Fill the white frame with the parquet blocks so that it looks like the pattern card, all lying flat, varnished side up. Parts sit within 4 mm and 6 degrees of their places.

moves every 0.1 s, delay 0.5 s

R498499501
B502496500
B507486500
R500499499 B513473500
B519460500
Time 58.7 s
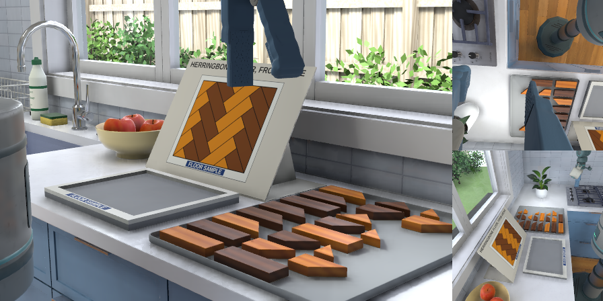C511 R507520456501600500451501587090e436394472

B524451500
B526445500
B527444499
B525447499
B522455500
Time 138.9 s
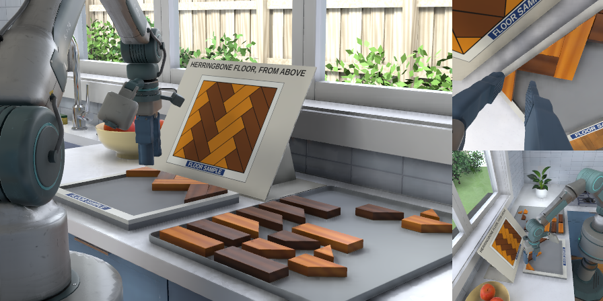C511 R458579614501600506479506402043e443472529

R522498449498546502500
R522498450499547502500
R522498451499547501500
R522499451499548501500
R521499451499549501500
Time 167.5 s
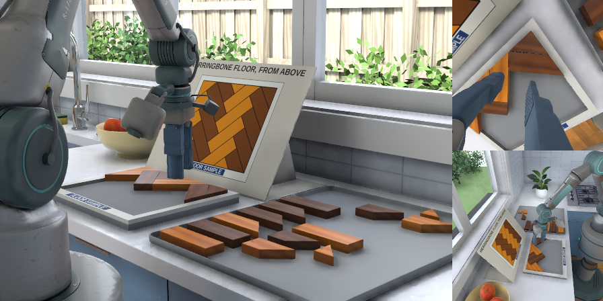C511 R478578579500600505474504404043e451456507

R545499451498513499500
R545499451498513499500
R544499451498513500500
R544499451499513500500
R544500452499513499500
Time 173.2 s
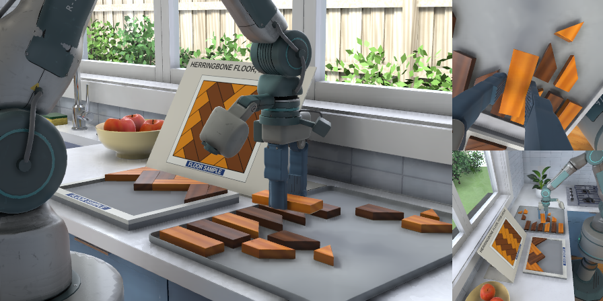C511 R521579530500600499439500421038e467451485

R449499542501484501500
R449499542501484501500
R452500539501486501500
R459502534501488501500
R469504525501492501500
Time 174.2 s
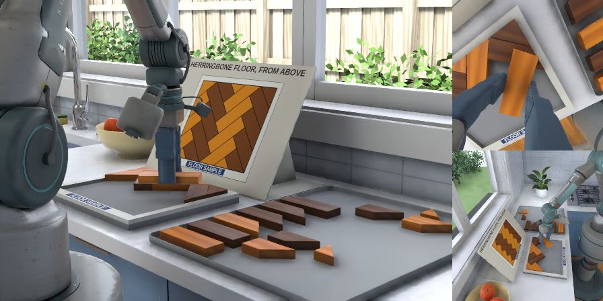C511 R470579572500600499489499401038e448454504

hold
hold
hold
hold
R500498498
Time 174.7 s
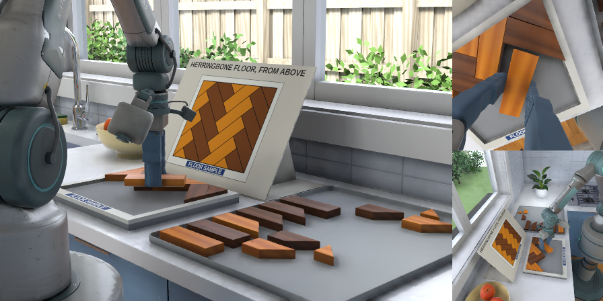C511 R465582578500600500495500400038e446456508

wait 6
R500502498
R500506497500500499500
R500511497
R500513498
R500511499
R500506499500500500500
hold
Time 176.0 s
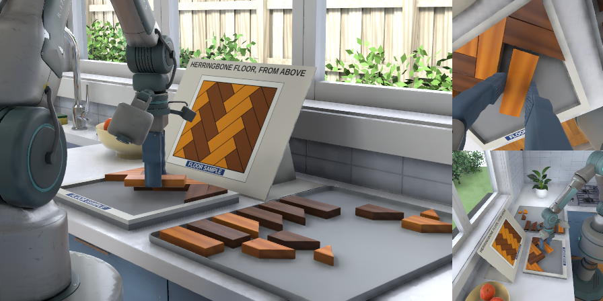C511 R465582577500600500495500400038e446456508

hold
hold
hold
hold
hold
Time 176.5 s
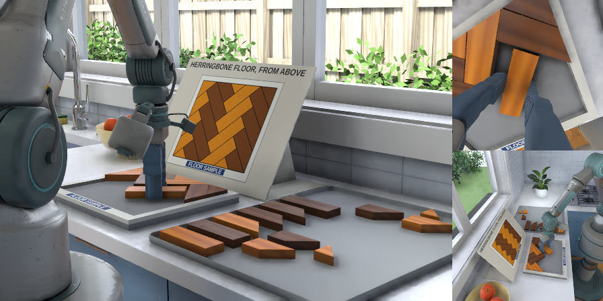C511 R465588577501600500495500400038e447458511

hold
R499499499500500500510
R499499499500500500505
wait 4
R500496498502500500500
R500492498505500500500
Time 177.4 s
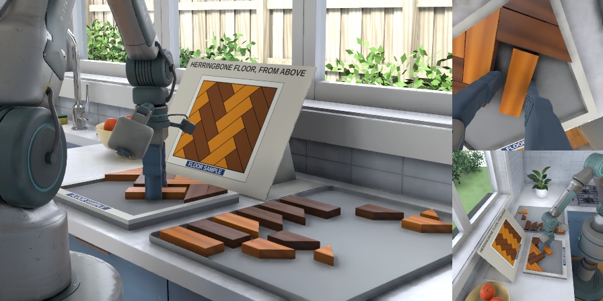C511 R465588577501600499495499400048e447458512

R501491501506500500500
R502494507
R503498513
R503499516
R502499512
R501498506
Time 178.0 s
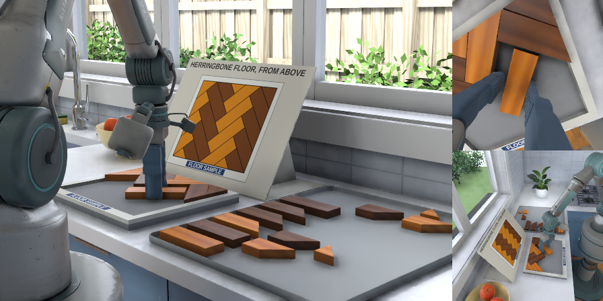C511 R465587577501600502495502400043e446457510

hold
R500499499
R500499499
hold
hold
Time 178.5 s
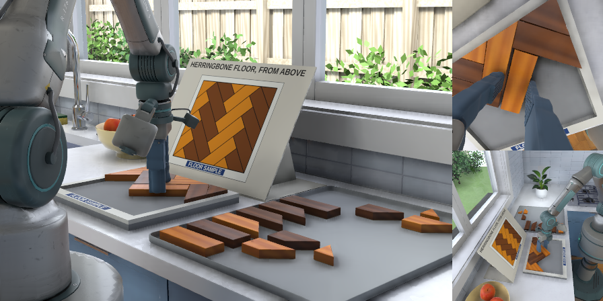C511 R466586583500600505495505400043e447458512

R500492498
R501486497
R508482494500502500500
R517484491500505500500
R531488485500510500500
R542493480499515501500
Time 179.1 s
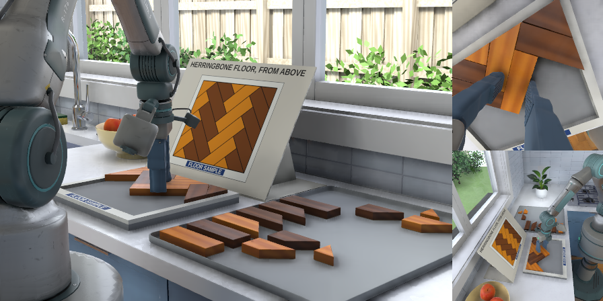C511 R466586584500600505495505400043e447458512

R550496475499518501500
R552498472499519501500
R552499471498520500500
R552499472498521500500
R554499476498521500500
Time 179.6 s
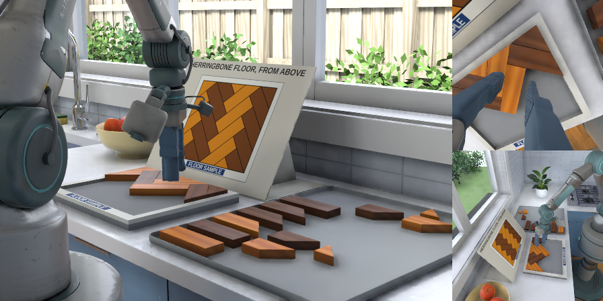C511 R476579579501600505485505401043e449455507

R556499478499520500500
R557499483499518500500
R556499488499517499500
R550503494498513499500
R541506498499510499500
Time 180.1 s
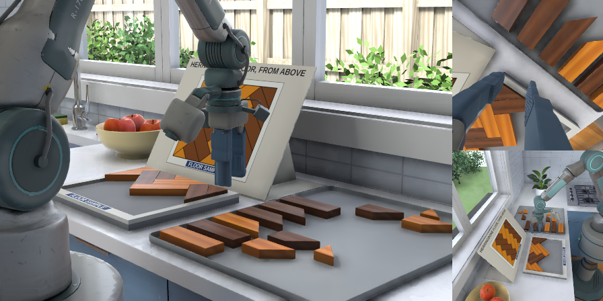C511 R506579565500600502448502414043e463456501

R527508500
R515507500500502499500
R506505500
R502503500
R500502499
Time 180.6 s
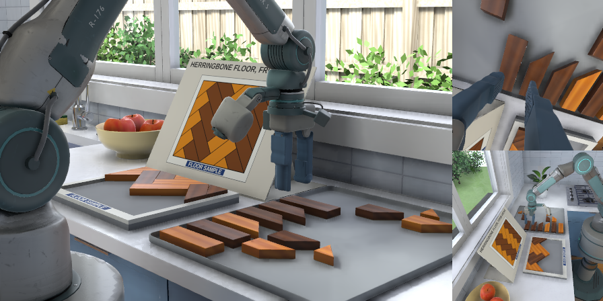C511 R530580560499600500428500430043e475462502

hold
hold
R499498499
hold
hold
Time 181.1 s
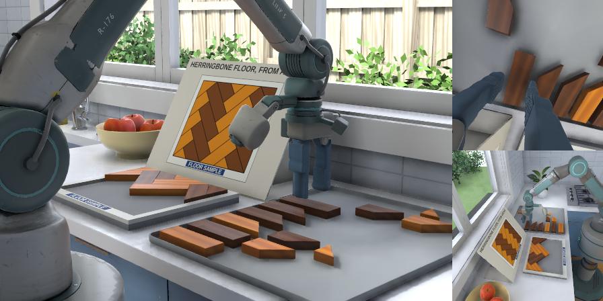C511 R537583560500600500426500433043e481467504

hold
R499498499500501500500
hold
hold
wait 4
R499505499500499500500
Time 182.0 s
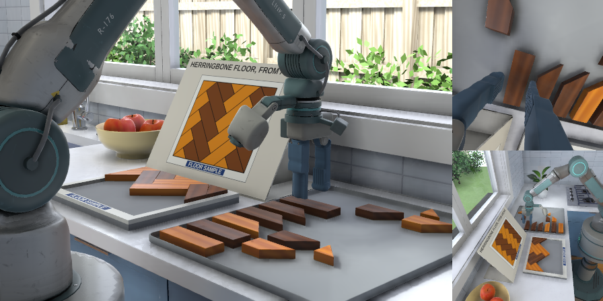C511 R536583560500600500426500433043e480467504

R499511499
R500514499
R500513499
R500510499
R500506499
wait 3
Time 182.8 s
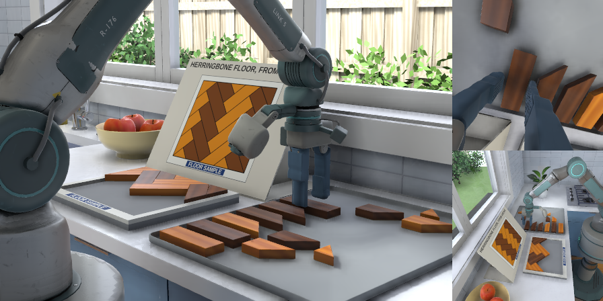C511 R537588560500600500426500433043e482468505

R499499499
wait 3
R500498499500500500491
hold
hold
R499499498
hold
hold
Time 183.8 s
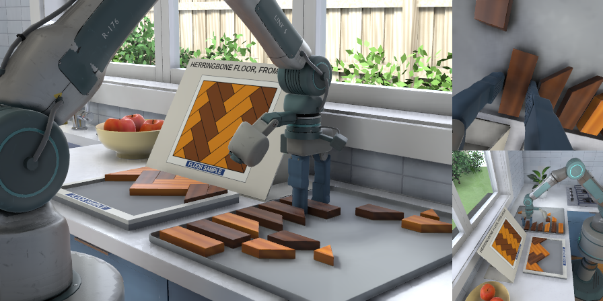C511 R537590561500600500426500433043e483470506

R500494499
R500484499
R496475498
R490473496
R476478495500502500500
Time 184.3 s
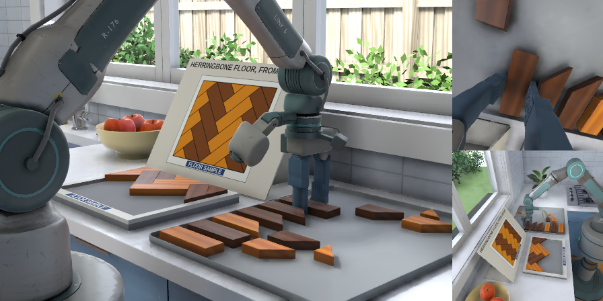C511 R537590561500600500426500433038e483470506

R460484494500506500500
R447490496500509500500
R441495500500511500500
R440498506500513501500
R442499512500514501500
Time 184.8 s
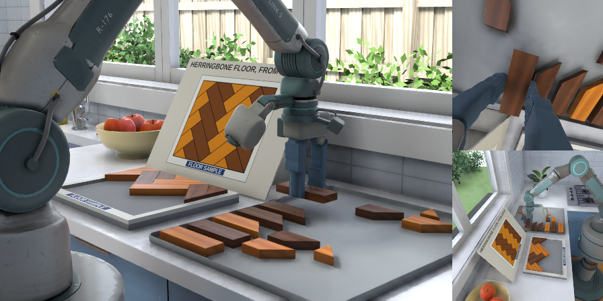C511 R532581560500600500425500433038e477464503

R444498518500515501500
R446498523500515501500
R448499527500516501500
R451499530500517501500
R452499533501517501500
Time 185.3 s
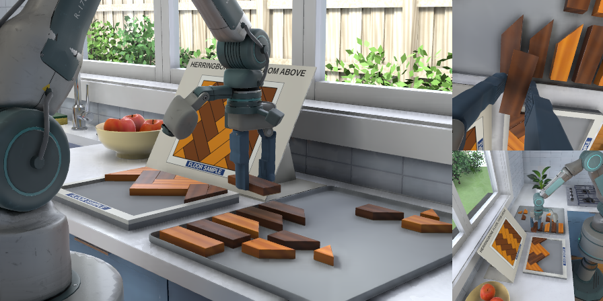C511 R507579561501600500415501448038e465456500

R452499534501516501500
R452499535501516500500
R451499534501515500500
R449498532501513501500
R447498529501511501500
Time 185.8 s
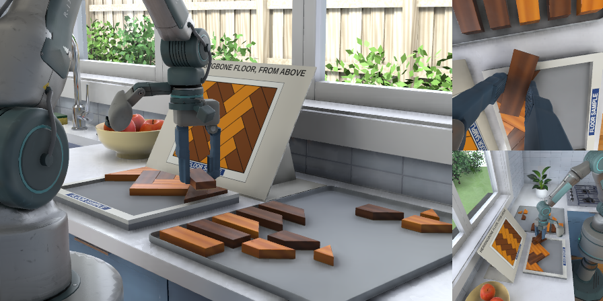C511 R480579574501600499403500475038e453455505

R449499525501508501500
R454502518501505501500
R465503511501501501500
R476505505
R487505503500498500500
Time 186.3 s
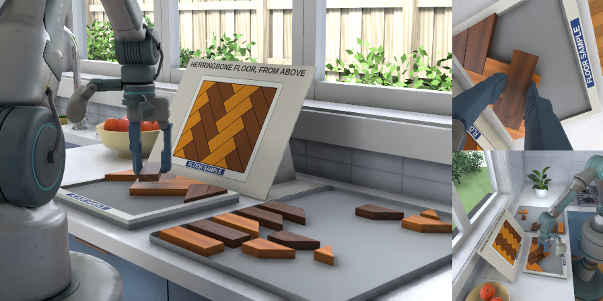C511 R455578591500600500400500501038e443459514

R494504501
hold
hold
hold
R499499498
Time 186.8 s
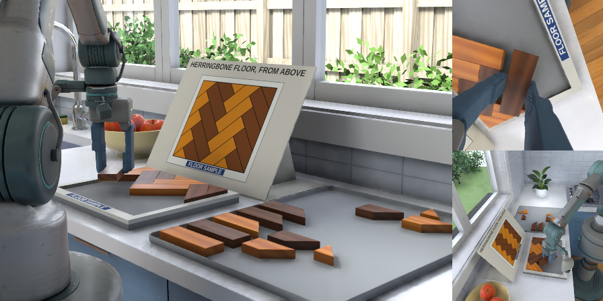C511 R436581599500600500400500506038e434463520

hold
hold
R500498499
hold
hold
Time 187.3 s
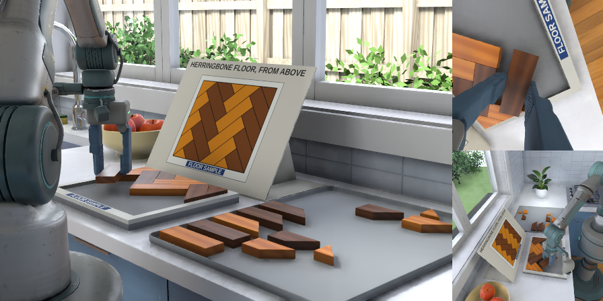C511 R435581599500600500400500505038e433464521

hold
hold
hold
R500499498
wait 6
R500501499501500501500
R501504500502500501500
R501509500
R500512499
R499511499
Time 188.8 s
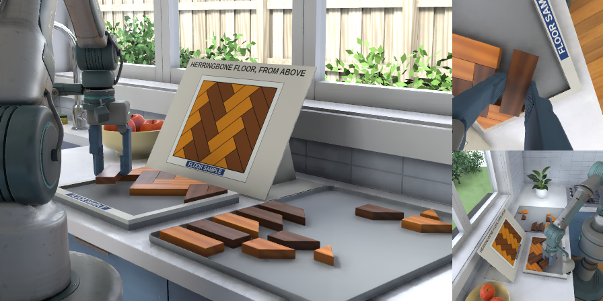C511 R435582599500600500400500505038e433464521

R499506498
hold
R500499498
hold
hold
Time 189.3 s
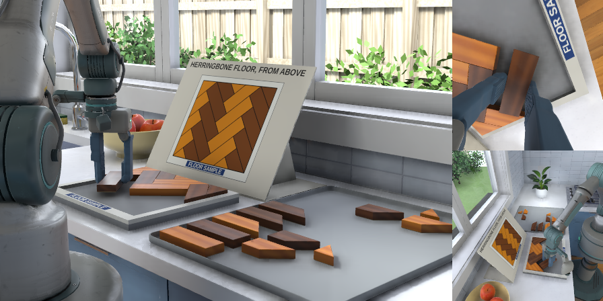C511 R436586600499600501400499505038e434465522

hold
hold
hold
R499499499500500500510
R499499499500500500505
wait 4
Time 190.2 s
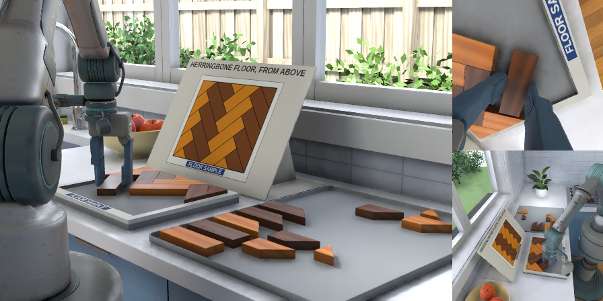C511 R436588599499600501400499505038e434466523

R500496498500500499500
R500493498500500495500
R503492499500500494500
R508494501
R514497501
R516499501
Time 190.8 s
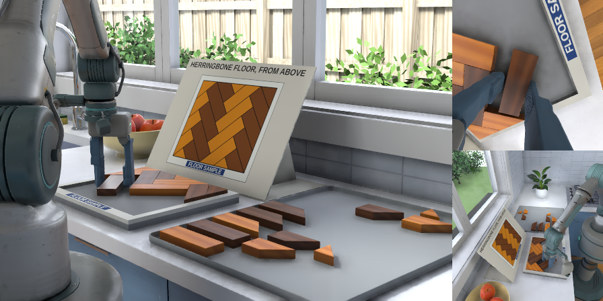C511 R436588599499600501400499505043e434466523

R512499501
R507499500
hold
hold
hold
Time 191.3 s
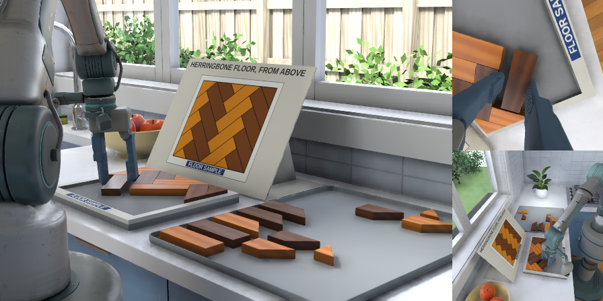C511 R439586600505600501400505505043e433465523

hold
R499492499
R500486498
R506482495
R515483489500499500500
R529488481500496501500
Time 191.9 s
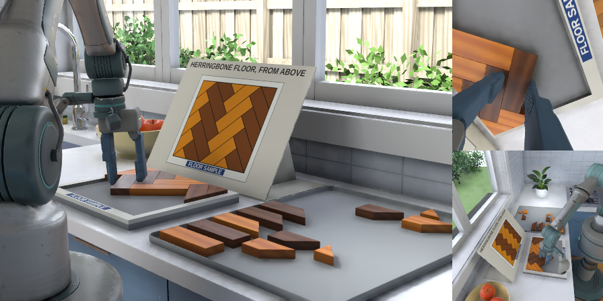C511 R442586600505600501400505505043e435466523

R540492475500493501500
R547497471499489501500
R548498470499486500500
R548499470499483500500
R548498471499482500500
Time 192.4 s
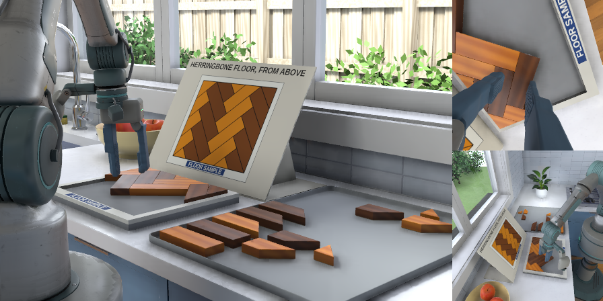C511 R445580599505600501400505505043e436463520

R547498471499481500500
R546499471499481500500
R546498471499481500500
R547499471499482500500
R548499471499483500500
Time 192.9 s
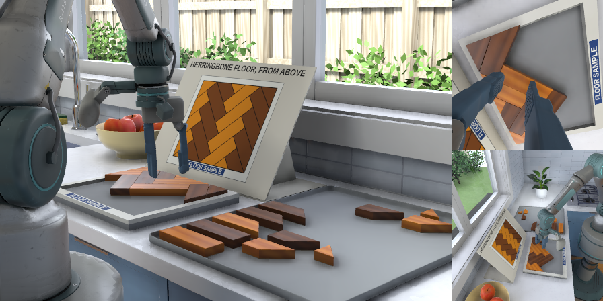C511 R471579584503600501402503480043e449457510

R548499471499484500500
R549499470499486500500
R548499470500488500500
R543502473500493500500
R535505478499497500500
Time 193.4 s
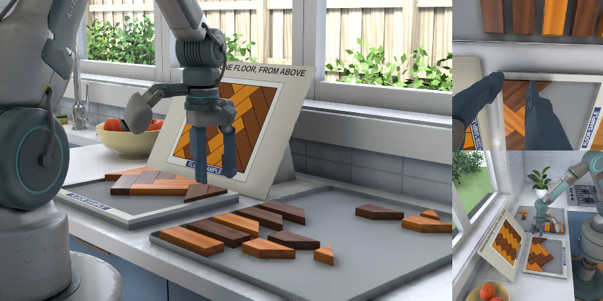C511 R495579569501600501414501449043e459456503

R524508486
R513508491500501499500
R505506495
R501503498500501499500
R500501499
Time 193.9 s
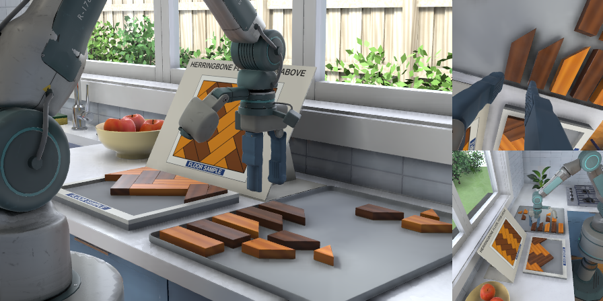C511 R519580555499600501426500432043e471458498

hold
hold
hold
hold
hold
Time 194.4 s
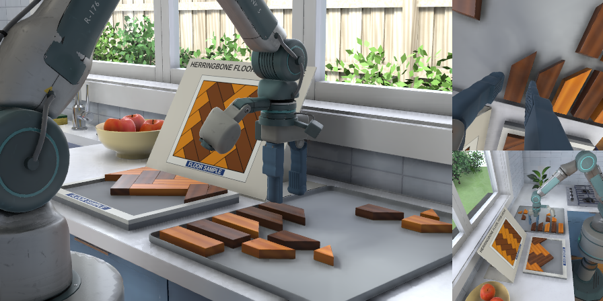C511 R524583552500600500426500433043e473459499

R499504499
R499510499
R499514499
R500513500
R500509500
R500506499
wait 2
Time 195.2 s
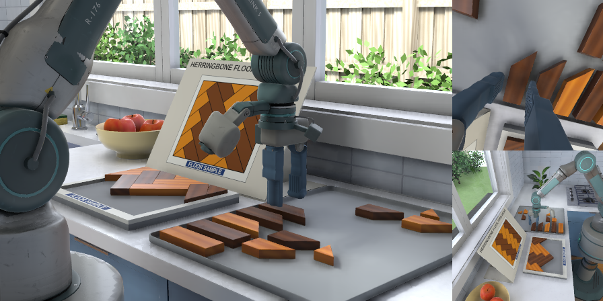C511 R524585552500600500426500433043e474460500

hold
R499499499
hold
hold
hold
